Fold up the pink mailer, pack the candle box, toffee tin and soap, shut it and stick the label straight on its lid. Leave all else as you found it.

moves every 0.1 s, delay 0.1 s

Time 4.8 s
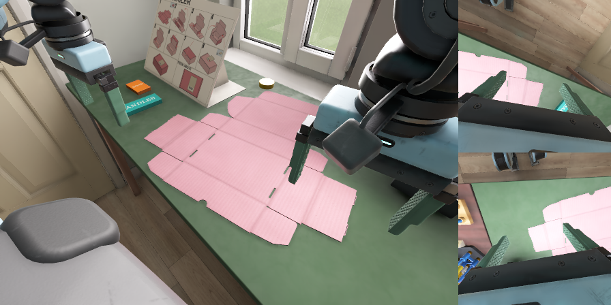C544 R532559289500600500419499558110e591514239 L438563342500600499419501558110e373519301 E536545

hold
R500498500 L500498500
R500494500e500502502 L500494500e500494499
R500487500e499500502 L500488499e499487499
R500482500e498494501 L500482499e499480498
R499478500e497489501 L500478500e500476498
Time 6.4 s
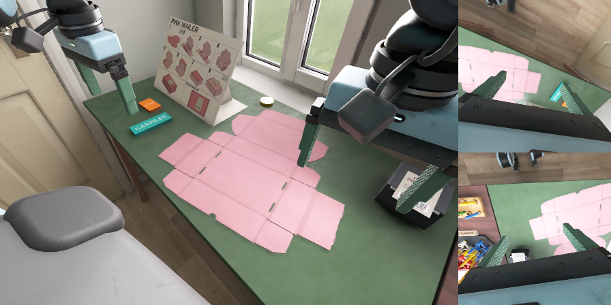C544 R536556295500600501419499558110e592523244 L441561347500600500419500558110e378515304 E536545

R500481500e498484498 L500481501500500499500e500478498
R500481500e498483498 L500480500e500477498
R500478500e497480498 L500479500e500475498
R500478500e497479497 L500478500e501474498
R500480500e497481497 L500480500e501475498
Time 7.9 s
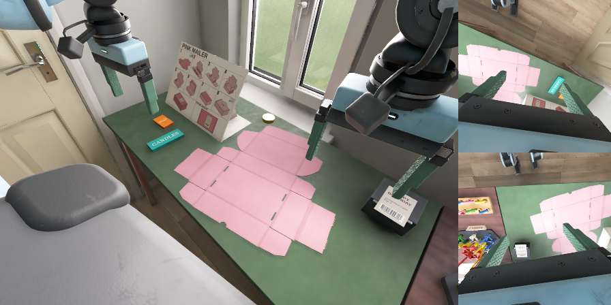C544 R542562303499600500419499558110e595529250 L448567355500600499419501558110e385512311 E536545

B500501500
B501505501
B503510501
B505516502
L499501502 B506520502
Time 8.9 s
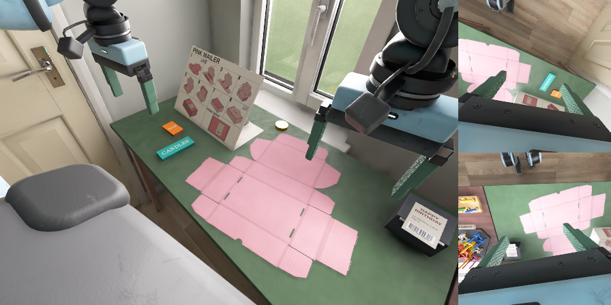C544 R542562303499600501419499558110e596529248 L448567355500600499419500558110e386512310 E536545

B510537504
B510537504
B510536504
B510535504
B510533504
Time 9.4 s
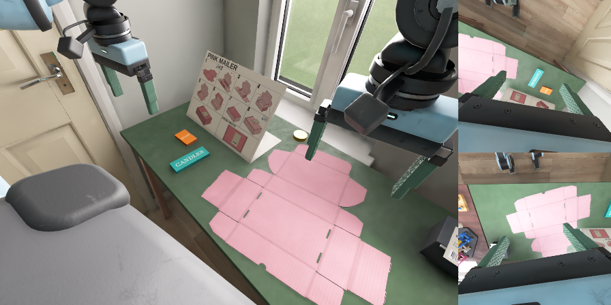C544 R542562303500600500419499558110e596529248 L448567355500600499419501558110e387512309 E536545

B509531504
B508528503
B507525503
B506520502
B504516502
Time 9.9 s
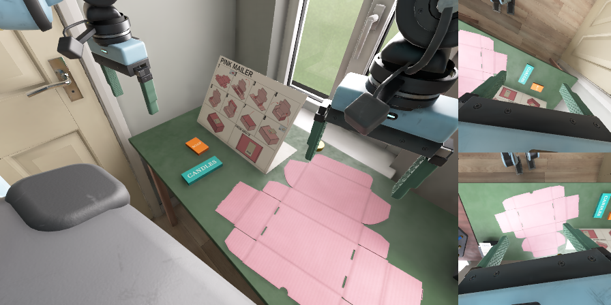C544 R542562303500600500419499558110e596529248 L448567355500600499419501558110e386512310 E536545

B503510501
B502505501
hold
hold
hold
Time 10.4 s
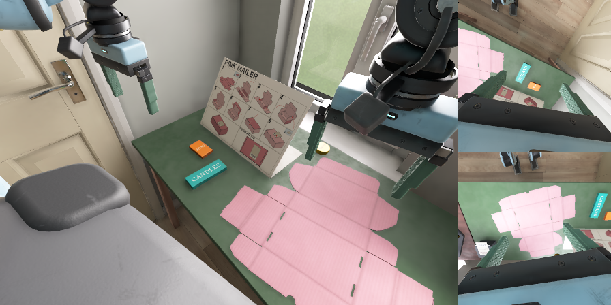C544 R542562303499600500419499558110e595529250 L448567355500600499419501558110e385512311 E536545

hold
hold
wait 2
E498501
E482506
E452515
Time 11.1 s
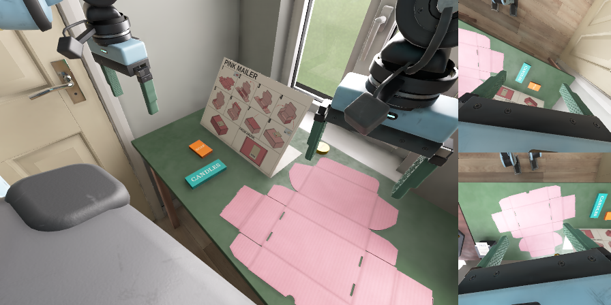C544 R542562303499600501419499558110e595529250 L447567355500600499419500558110e385512311 E535545

E418526
E391534
E380537
E387535
E412527
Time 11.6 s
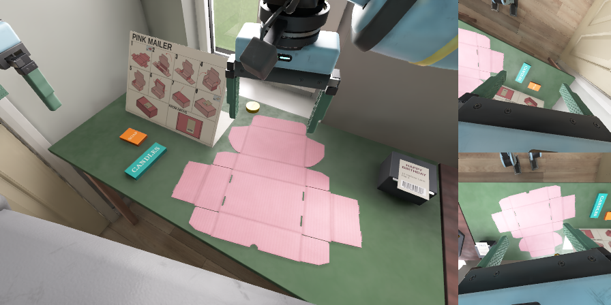C552 R509559316499600500402499520110e579526289 L401564326500600499402500520110e362510259 E512552

hold
hold
hold
hold
hold
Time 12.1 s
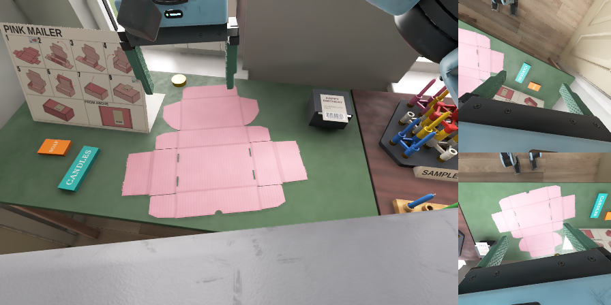C557 R483558317499600500400499490110e558524311 L377562293501600499401500490110e360508218 E494558

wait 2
R502505496495504500490e505499500 L501500498501499500490
R505512492489508501500e511498500 L503500495503497500500
R510519487482514501500e516502501 L504501491504495500500
R512523481476520500500e520513502 L505501489505493499500
R513525477471524499500 L506503489505493498500
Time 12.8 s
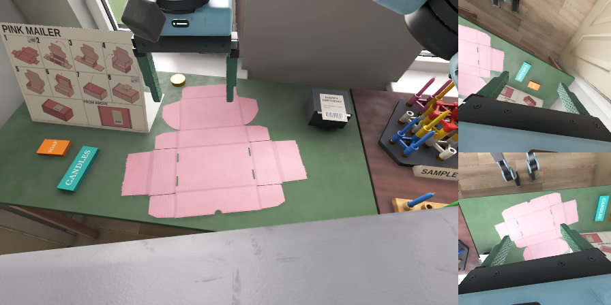C557 R485562313497599485400498502100e562524312 L378562291501600503401501486100e359512215 E494558

R512523476469525498500 L506504491504495497500
R511520477468525496500 L506506492503496497500
R509515478467525495500 L506506493503496496500e499511488
R506511480467526494500 L507506493503496495500e502500485
R503509482468525493500 L509508493503496494500
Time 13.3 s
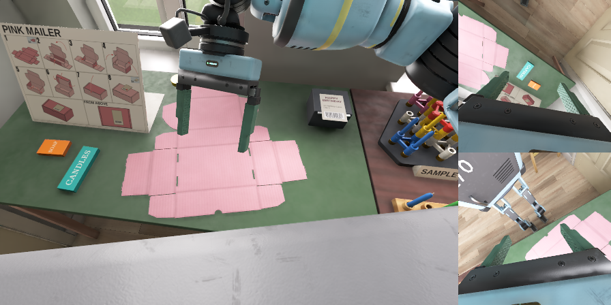C557 R491574301483576437412517544100e574542312 L382565286505599511403508476100e356523207 E494558

R501506486468525493500 L512511492504496492500
R499504490467526492500 L516514492504496490500
R497503495467526491500 L521517493504496487500
R496503500468525491500 L525519496505497485500
R494503505468525490500 L527519499505497483500
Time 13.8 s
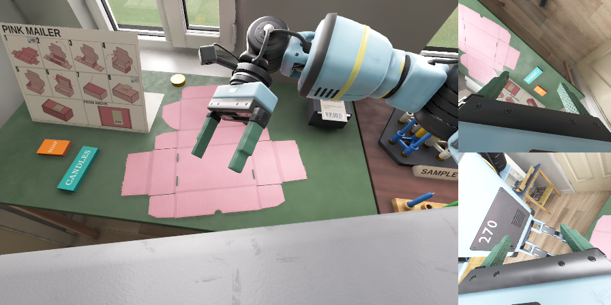C557 R491577295455534417443561556100e587559307 L389572282521596519408526470100e359518197 E494558

R494503508468525490500 L529519501505498483500
R494504512468525489500 L531519503504498482500
R495506516468525489500 L533519506504499481500
R496508519469525489500 L533518510504498481500
R498511522469525488500 L532518513503498481500
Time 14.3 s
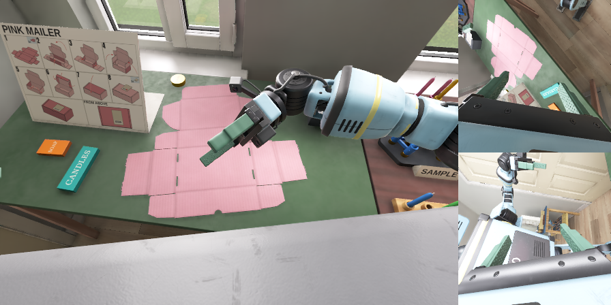C557 R488579300422500437480595525100e599570299 L406582283549582528423556469100e359520195 E494558

R500513523470524488500 L531517517502498482500
R501514522471523489500e519501486 L529516519502498483500
R501510514482514493500 L518510512501498490500
R501503505494505498500 L506504504
R500500500
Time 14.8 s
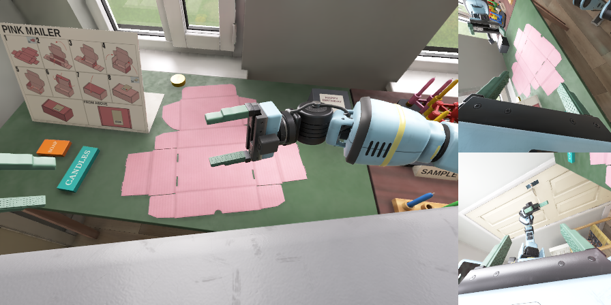C557 R488586311403495474500598478100e609572291 L421590291570563533445578469100e355531204 E494558

L500500499500500500500
hold
hold
R503508510488510495500 L513506511499500494500
R506516519475520490500 L525513522498500489500
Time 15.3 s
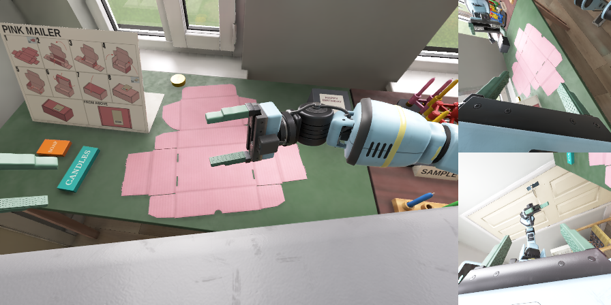C557 R488586311403494475500598478100e610572291 L421590291570563533445578469100e355531205 E494558

R510522522470524488500 L531516527497502490500
R512521521470524489500 L530514526496503493500
R513523518470524489500 L529514522494505497500
R515524516469524489500 L528515519493506501500
R516525515469524490500 L526517516493507505500
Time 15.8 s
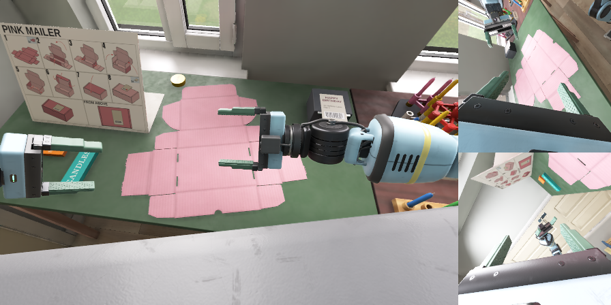C557 R493596321402512515498573432100e617570285 L436598303580554525455582465100e355551224 E494558

R517527513469523491500 L523520511493507508500e512520538
R517531510469524491500 L521523508494507512500e513514537
R518531508469524491500 L518526504494507514500
R519533505469524491500 L515529501495507516500
R520535503469525491500 L511531498496507518500
